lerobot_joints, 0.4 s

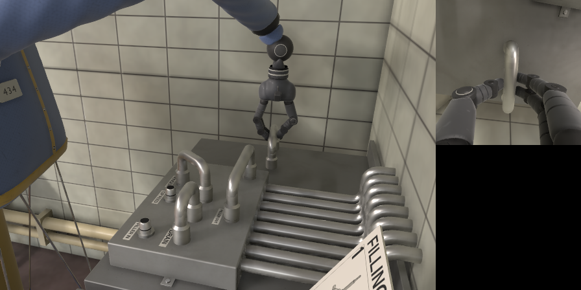R joints 115 -13 -122 73 -59 33 5, 784 291 99, 0 0 -100, -99 11 0, 18, tips 0 -18 176, 15 22 177, -15 22 178. Torso joints 641. Camera 696 -840 550, -7 91 -40, 100 8 0
{"j1.pos": 114.9, "j2.pos": -13.4, "j3.pos": -122.1, "j4.pos": 73.3, "j5.pos": -59.3, "j6.pos": 33.3, "j7.pos": 5.3, "grip.pos": 12, "thumb_x.pos": 0.0, "thumb_y.pos": -17.9, "thumb_z.pos": 175.6, "index_x.pos": 15.2, "index_y.pos": 22.2, "index_z.pos": 177.5, "middle_x.pos": -15.2, "middle_y.pos": 22.2, "middle_z.pos": 177.5, "t1.pos": 640.9}

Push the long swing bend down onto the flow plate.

{"j1.pos": 121.2, "j2.pos": -12.2, "j3.pos": -120.1, "j4.pos": 74.1, "j5.pos": -61.7, "j6.pos": 38.9, "j7.pos": 4.7, "grip.pos": 2, "thumb_x.pos": 0.0, "thumb_y.pos": 11.1, "thumb_z.pos": 160.6, "index_x.pos": 15.2, "index_y.pos": -2.8, "index_z.pos": 167.5, "middle_x.pos": -15.2, "middle_y.pos": -2.8, "middle_z.pos": 167.5, "t1.pos": 640.7}
